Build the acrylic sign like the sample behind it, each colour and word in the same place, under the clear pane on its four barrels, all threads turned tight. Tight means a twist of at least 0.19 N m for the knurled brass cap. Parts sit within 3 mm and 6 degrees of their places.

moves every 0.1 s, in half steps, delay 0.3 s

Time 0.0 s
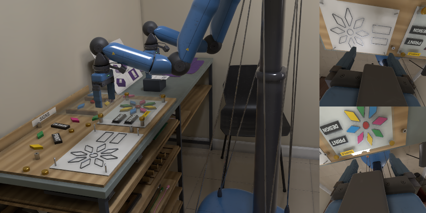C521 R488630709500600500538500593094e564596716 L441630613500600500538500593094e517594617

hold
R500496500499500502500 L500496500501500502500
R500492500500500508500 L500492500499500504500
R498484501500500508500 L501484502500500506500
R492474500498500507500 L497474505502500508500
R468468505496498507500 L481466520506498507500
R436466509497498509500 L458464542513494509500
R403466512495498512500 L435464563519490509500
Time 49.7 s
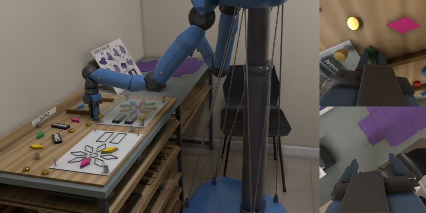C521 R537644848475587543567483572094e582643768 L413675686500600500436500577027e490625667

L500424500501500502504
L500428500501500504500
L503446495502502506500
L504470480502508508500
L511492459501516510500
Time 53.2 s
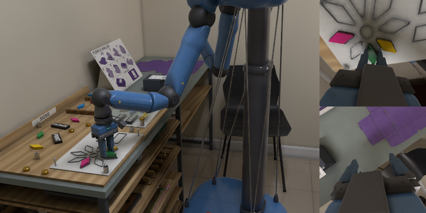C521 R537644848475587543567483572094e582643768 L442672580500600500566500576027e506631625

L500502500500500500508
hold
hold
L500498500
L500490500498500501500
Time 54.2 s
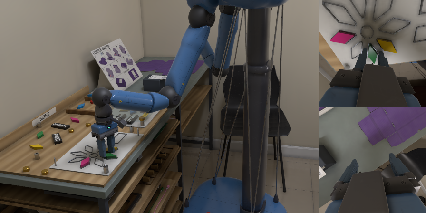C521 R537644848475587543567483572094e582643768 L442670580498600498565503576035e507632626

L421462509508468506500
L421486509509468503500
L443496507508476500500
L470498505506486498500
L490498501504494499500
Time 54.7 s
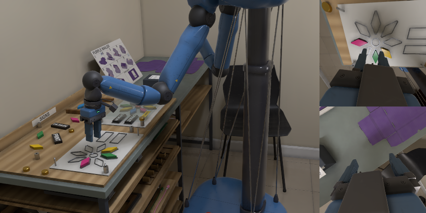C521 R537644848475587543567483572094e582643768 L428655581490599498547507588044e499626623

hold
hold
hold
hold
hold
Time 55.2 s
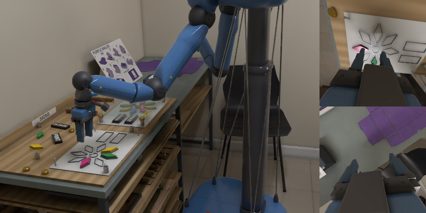C521 R537644848475587543567483572094e582643768 L422655582491600501539503592047e492621621

hold
L500500500
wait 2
B500500499
B500500491
B500500477
B500500460
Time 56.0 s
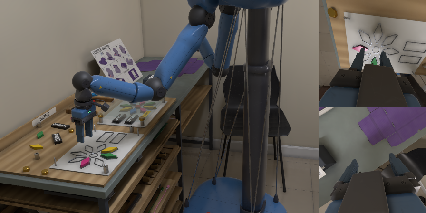C521 R537644848475587543567483572094e582643768 L422655582491600501539503592047e492621621

B500500447
B500499439
B499499434
B499500433
B499500437
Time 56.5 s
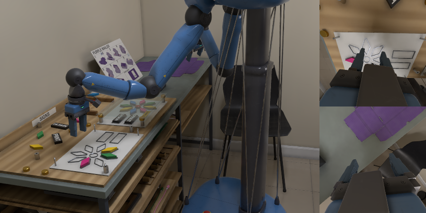C521 R555644852480587546575483564094e591643768 L410655601491600502549502587047e485621632

B500500447
B500500458
B500500473
B500500489
L499500498500500500500
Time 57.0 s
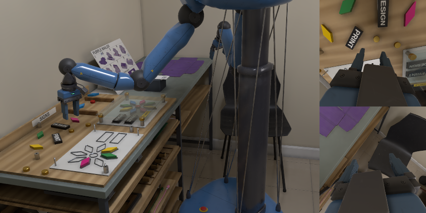C521 R594644856491587549588483545094e609643765 L394655646492600504568503573047e474621658

hold
hold
hold
hold
L493498504500496500500
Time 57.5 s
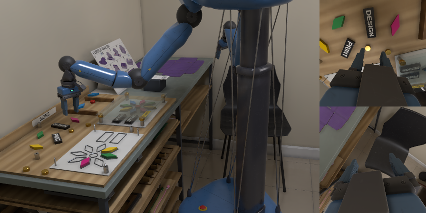C521 R602644855494587549590483540094e612643764 L392655655492600504572503570047e472621664

L482500510502490501500
L461504522506480505500
L441510532508470506500
L434522537508466506500
L439538535508468506500
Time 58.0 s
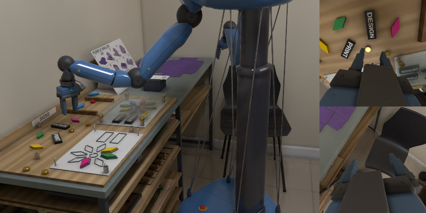C521 R602644855494587549590483540094e612643764 L390655656492600504569503572047e471619664

L459546525506480505500
L480546510503490503500
L494532502
L500516500
L500506500
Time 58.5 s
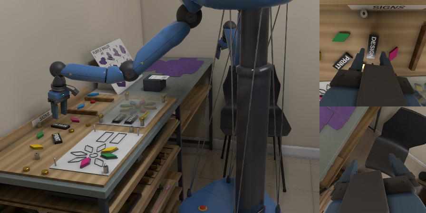C521 R601644855494587549590483540094e612643764 L375663664486599508548500588047e463611666

hold
hold
hold
hold
hold
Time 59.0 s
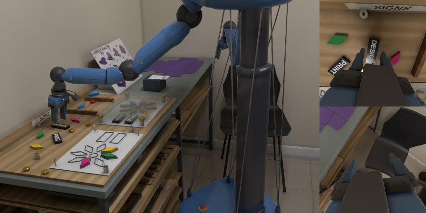C521 R602644855494587549590483540094e612643764 L374668665485598508547500588047e463611667

L501498498
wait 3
L502514499
L502526499
L500528500
L500522500
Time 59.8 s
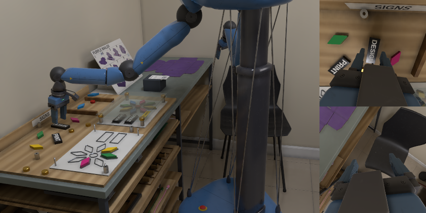C521 R602644855494587549590483540094e612643764 L374668664485598508547500588047e463611666

L500516500
L500510500500500500480
hold
hold
hold
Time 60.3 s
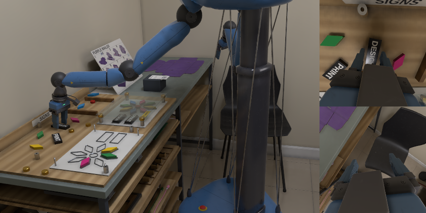C521 R602644855494587549590483540094e612643764 L374674664485598508547500588047e463611666

hold
hold
L500498500500500500492
L500486500
L502472499
L507450496500496500500
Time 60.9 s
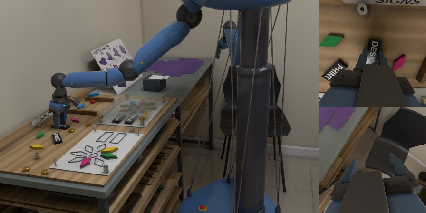C521 R602644855494587549590483540094e612643764 L374675664485598508547500588033e463611666

L517436489499488498500
L546448472499470496500
L575474457500450494500
L597492442500436494500
L610498434500426494500
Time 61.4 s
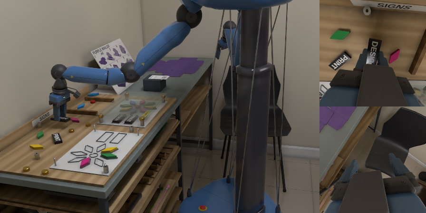C521 R602644855494587549590483540094e612643764 L377663663485599507540500591033e464613666

L617502430499422496500
L619502429498422501500
L619502429498420507500
L617502430497420509500
L617502430497422509500
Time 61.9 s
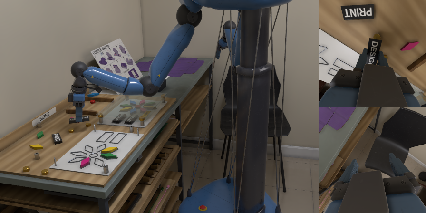C521 R602644855494587549590483540094e612643764 L405661646486599497477499597033e484630663

L615502430497422509500
L606512437498428507500
L594522445499438504500
L562536463499456498500
L531546478502476493500
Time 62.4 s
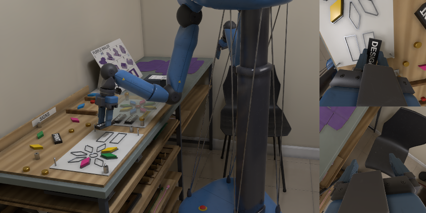C521 R602644855494587549590483540094e612643764 L437661628484597484418496557033e510641663

L512538490505490490500
L503522497505498490500
L500508500
L501502502501500498500
hold
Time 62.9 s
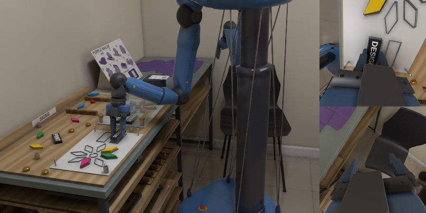C521 R602644855494587549590483540094e612643764 L449671621493598483405499531033e519644665

L500498500
hold
L500504500
L500510500
L501510502
L501506502500498500510
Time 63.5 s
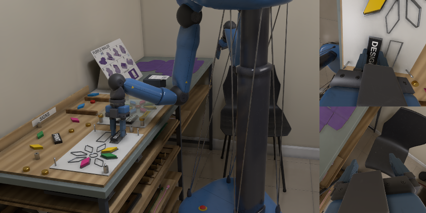C521 R602644855494587549590483540094e612643764 L449671621495599484405500531033e518643665

L500504500500500500508
hold
hold
L500498500501498502500
L500486500497500509500
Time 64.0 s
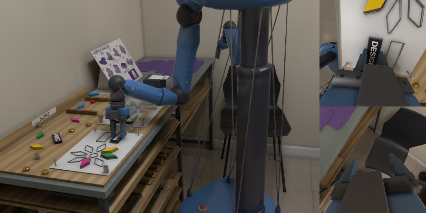C521 R602644855494587549590483540094e612643764 L449673621495599484405500531038e518643665

L500470500490502516500
L502444499489502518500
L500426500489500518500
L500440500493500512500
L499466504497500505500
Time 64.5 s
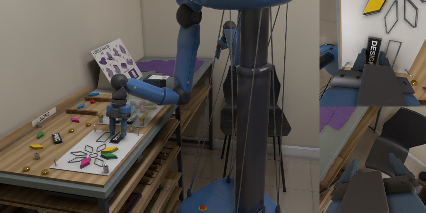C521 R601644855494587549590483540094e612643764 L449670621489597480405495532041e521644666

L490484524499500504500
L479496550500500506500
L468500583502502506500
L458500611506502507500
L454500625508502506500
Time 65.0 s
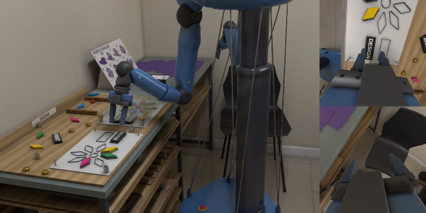C521 R602644855494587549590483540094e612643764 L448657623478594475406487532041e522644667

L451500628507502504500
L451500628509502502500
L451500628511502501500
L451500628511502501500
L451500628508502500500
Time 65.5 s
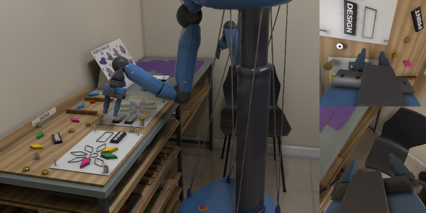C521 R602644855494587549590483540094e612643764 L436657653473594479408481533041e520644671

L451498629507500496500
L451498629507500494500
L451500629505500490500
L451500629505500488500
L449498628502500485500
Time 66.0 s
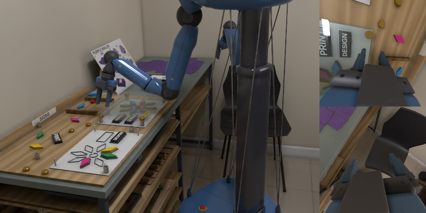C521 R602644855494587549590483540094e612643764 L423657687474595486408480532041e506640679

L451498628497500484500
L455498616495500485500
L458498604496498487500
L463498593497498490500
L471496578498500494500
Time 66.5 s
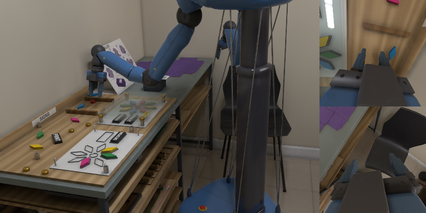C521 R602644855494587549590483540094e612643764 L409658722486598486406491532041e485627697

L480502552
L489512524502500499500
L495528506
L498542499
L499542498
